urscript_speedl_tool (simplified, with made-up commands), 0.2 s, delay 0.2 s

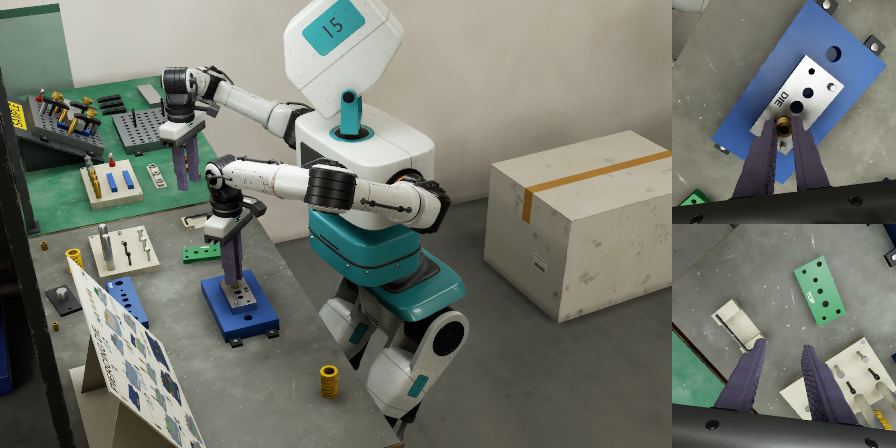R -378 975 1882, 0 100 0, -40 0 -92, 40. L -246 1068 1598, 0 100 -1, -39 0 -92, 17. Base. Camera 1994, -1 51 86, 100 2 0

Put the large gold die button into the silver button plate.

right: speedl(in_tool([0.000, 0.000, 0.000, 0.00, 0.00, 0.00]), a=5)
right: rq_move(175)
left: speedl(in_tool([0.000, 0.000, 0.017, -0.01, 0.03, -0.02]), a=5)
left: rq_move(255)
set_base([0.000, 0.000, 0.00])
